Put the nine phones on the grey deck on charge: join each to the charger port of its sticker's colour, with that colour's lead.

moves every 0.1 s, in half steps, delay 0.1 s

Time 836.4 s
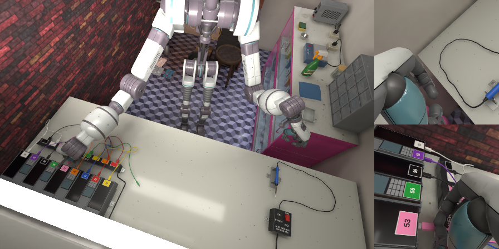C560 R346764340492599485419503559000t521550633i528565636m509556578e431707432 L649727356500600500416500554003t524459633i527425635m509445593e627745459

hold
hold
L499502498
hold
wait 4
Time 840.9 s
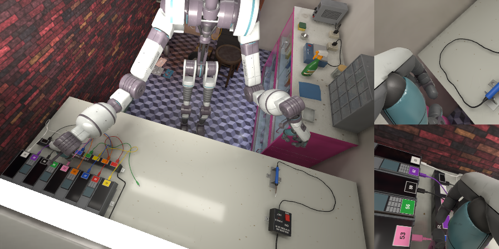C560 R347748340493599486419502559002t524542633i527575636m509554593e431706431 L649728356500600500416500554003t524459633i527425635m509445593e627745459

B501500527
B501500545
R505498496 B501500557
B501501561
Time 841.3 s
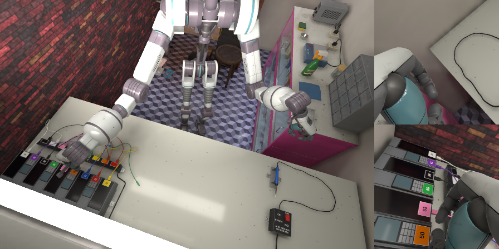C560 R364748322494599485414503551002t524542633i527575636m509554593e437706423 L664727367500600500411500546003t524459633i527425635m509445593e631745465

B501501558
B501500547
B500500531
B500500513
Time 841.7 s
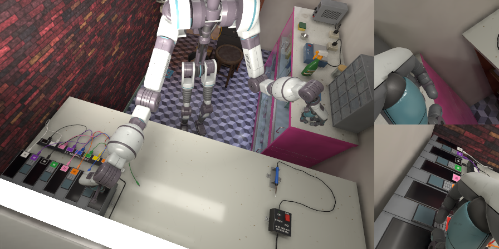C560 R398748296496599484407502537002t524542633i527575636m509554593e455706407 L687728389500600500405500532003t524459633i527425635m509445593e638745482

hold
hold
hold
hold
